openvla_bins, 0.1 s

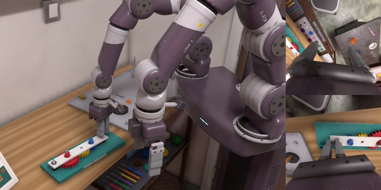R -149 135 1139, -5 87 49, -49 40 -77, 17. L 9 156 772, -5 87 48, 36 47 -81, 94. Base. Camera 743, 5 -87 -48

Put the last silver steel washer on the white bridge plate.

128 130 129 128 128 128 0 128 128 128 128 128 128 255 128 128 128
